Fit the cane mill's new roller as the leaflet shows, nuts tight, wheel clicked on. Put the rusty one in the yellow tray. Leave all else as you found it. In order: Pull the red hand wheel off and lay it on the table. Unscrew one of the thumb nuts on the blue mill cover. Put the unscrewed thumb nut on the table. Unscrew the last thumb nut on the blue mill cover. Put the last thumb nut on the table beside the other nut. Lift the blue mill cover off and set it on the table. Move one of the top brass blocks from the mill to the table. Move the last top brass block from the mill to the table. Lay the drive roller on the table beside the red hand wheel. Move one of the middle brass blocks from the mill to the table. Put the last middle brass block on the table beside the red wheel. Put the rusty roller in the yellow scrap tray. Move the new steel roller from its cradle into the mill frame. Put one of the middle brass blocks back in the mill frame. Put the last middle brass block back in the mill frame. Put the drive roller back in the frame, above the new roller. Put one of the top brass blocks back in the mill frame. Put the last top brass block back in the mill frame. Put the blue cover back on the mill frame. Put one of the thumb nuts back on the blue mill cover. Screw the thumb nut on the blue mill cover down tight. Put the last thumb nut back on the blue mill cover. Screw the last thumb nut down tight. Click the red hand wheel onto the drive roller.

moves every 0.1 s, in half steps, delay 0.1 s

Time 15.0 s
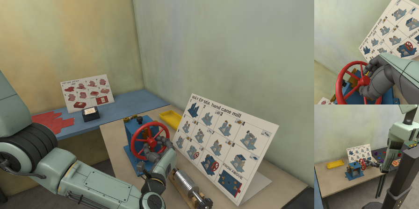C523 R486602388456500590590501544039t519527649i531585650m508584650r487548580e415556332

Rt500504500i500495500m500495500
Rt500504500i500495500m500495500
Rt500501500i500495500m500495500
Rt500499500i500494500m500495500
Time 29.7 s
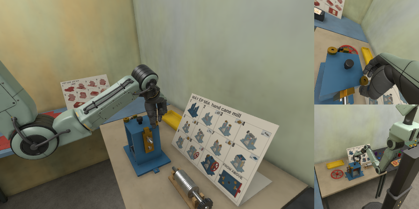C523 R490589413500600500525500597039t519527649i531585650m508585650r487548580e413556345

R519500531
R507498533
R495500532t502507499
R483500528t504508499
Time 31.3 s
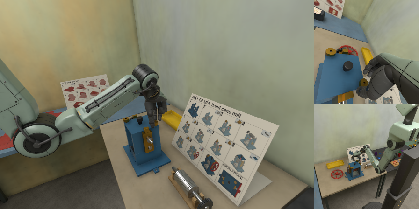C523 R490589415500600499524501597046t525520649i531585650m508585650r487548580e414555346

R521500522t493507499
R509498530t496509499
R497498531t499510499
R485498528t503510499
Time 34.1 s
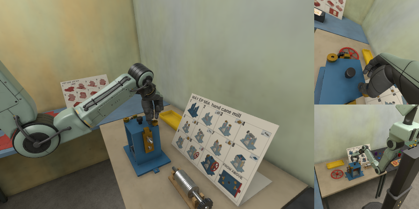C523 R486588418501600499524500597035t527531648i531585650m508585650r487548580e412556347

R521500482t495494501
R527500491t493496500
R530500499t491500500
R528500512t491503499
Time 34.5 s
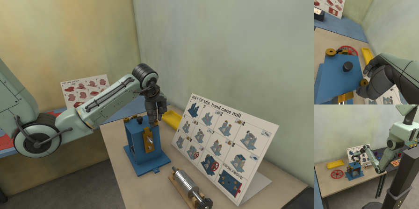C523 R490588415500600499524501597046t525520650i531585650m508585650r487548580e414555346

R521500522t493506499
R509498530t496508499
R497498531t500509499
R484498527t503508499
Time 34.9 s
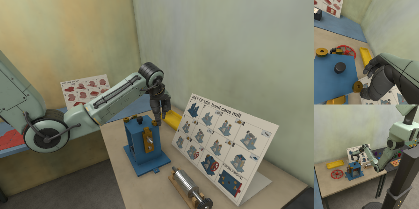C523 R494588419500600499524501597044t513523649i531585650m508585650r487548580e418554349

R474500519t506508499
R467500509t509506500
R463502499t512501501
R468504487t512495502
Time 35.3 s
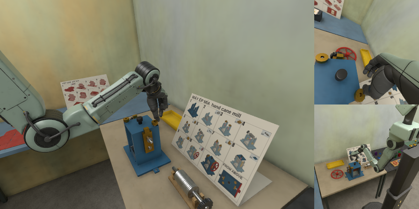C523 R490588423501600500524500597030t513537646i531585650m508585650r487548580e417554350

R473506476t510491503
R488504467t505488503
R501504466t501487503
R510502462t497488502
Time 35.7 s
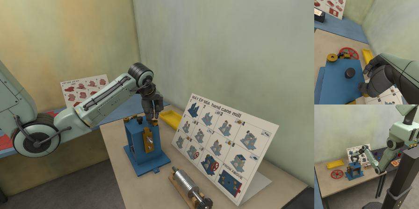C523 R486588418500600499524500597034t527532648i531585650m508585650r487548580e412556347

R513502459t494491501
R507500473t494498500
R502500490t496503499
Rt497505499
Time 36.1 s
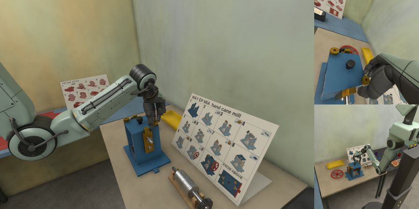C523 R488588411500600500524500597044t521523650i531585650m508585650r487548580e411556345

hold
R503500503
R517498512
R532498522
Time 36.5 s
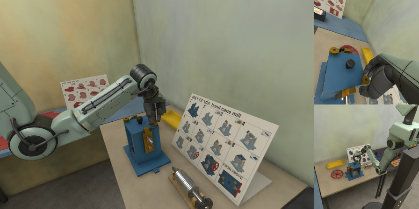C523 R488588412500600499524501597040t519527649i531585650m508585650r487548580e412556345

R529498530
R518500533
R505500531
R494498531t503506499
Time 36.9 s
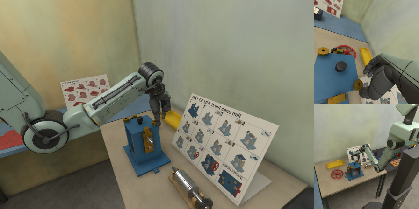C523 R494588417500600499524501597044t516522649i531585650m508585650r487548580e418554349

R484498527t506507499
R474500522t508507499
R466502511t511505500
R463502497t511500501
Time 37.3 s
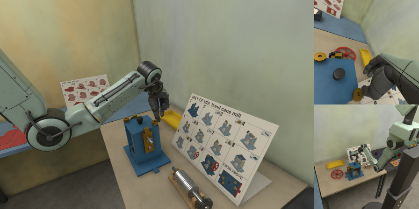C523 R492588423501600499523501597034t514533647i531585650m508585650r487548580e418554350

R468502484t510495502
R476504476t506492502
R491504470t502490502
R500504469t498490502
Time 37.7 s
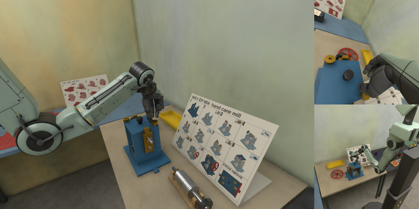C523 R486588420500600499524500597033t527534648i531585650m508585650r487548580e413555348

R513502473t495491501
R522500479t493493501
R527500491t491496500
R531500500t491500500
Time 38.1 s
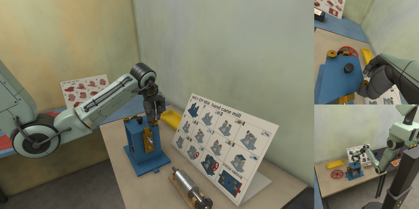C523 R488588415500600500524500597045t526522650i531585650m508585650r487548580e413556346

R528500512t491503499
R519500523t494507499
R508498528t497508499
R497500528t501507499
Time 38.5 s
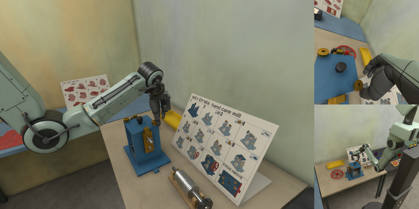C523 R494588418500600499524501597044t514522649i531585650m508585650r487548580e418554349

R486500522t504506499
R477500517t505504500
R470502507t507501500
R467502498t508498501
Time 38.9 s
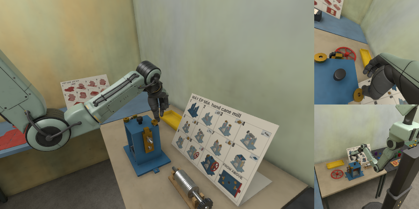C523 R491587423500600499524501597034t514533647i531585650m508585650r487548580e418554350

R471502484t507494502
R478504474t505491502
R492504469t501490502
R503502466t498491501
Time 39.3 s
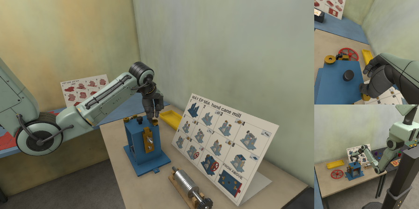C523 R486588420500600499524501597036t524531648i531585650m508585650r487548580e413555348

R510500462t496493501
R513500459t494496500
R507500473t495500500
R502500490t498503500
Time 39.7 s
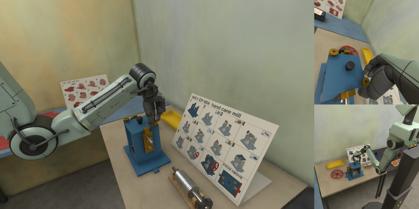C523 R488588412500600500524500597044t521523649i531585650m508585650r487548580e412556345

R500500497500500500500t499504500
hold
R500500500500504500500t500504500i500496500m500498500
R500500500500530500500t500506500i500493500m500495500
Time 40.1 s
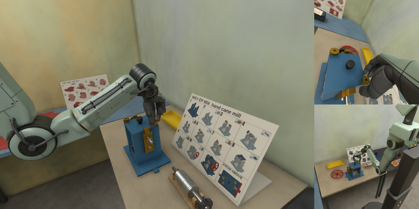C523 R488588411500600500525500597040t519526649i531585650m508585650r487548580e412556345

R500500500500556500500t500507500i500493500m500495500
R497498500500566500500t500506500i500493500m500495500
R497498500501566499500t500506500i500493500m500495500
R500500500501564499500t500506500i500493500m500495500
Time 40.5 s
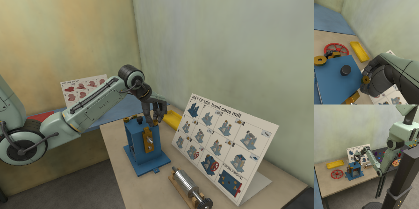C523 R488588411499600500561501579025t519534649i531576651m508579650r487548580e405557343

R500500500499560499500t500501499i500497499m500498499
R500500500499540499500t501507497i499496498m500497498r500500499
Rt501514496i498493497m499495497r500500496
Rt502519495i498491497m499493497
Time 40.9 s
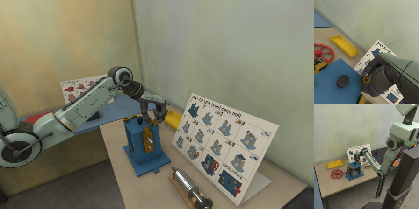C523 R488588412500600500585500553022t519535649i531574650m508577649r487548580e400558341

Rr500500496
Ri499490497m500493498r500500497
R500500500500496500500t501516495r500500497
R500500500500476500500r500500497
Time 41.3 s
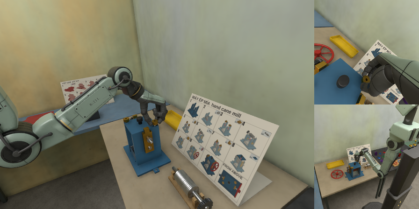C523 R488588411500600500585500553020t520537649i531574650m508577649r487549574e400558341

R500500500500452500500r500501497
R501500499500438500500
R501500499500434500500r500501497
R503500500501434501500
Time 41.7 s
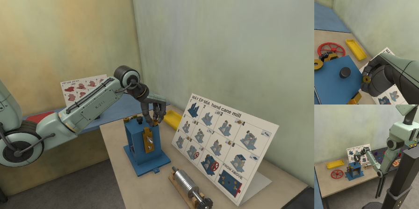C523 R488588411501600500559500580019t519537648i532573650m508577650r487549571e403558342

R503498500501444501500r500501497
R503496500500456500500
R501494501500466500500
R501490501499472501500r500501499
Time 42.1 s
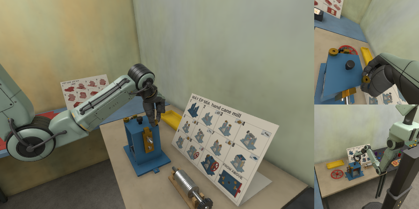C523 R488587411501600500524500597019t519536648i532573650m508576650r487550568e411556344

R500484500499480501500
R500478500500488500500
R500486500
R500494500
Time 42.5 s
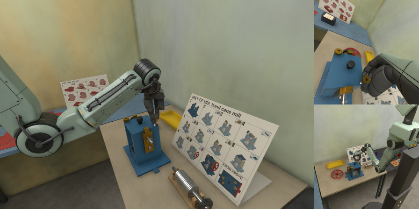C523 R488584411501600500510500599019t519537648i532573650m508576650r487551567e416555346

hold
hold
R499472501501498501500
R490446504
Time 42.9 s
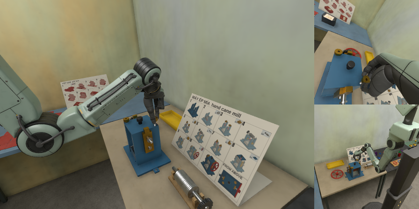C523 R488583411500600500510500599019t519537648i532573650m508576650r487551567e416555346

R462440512500496500500
R430452523499496501500
R410480531499496501500t503516496i497491497m500493497
R400508535499496501500
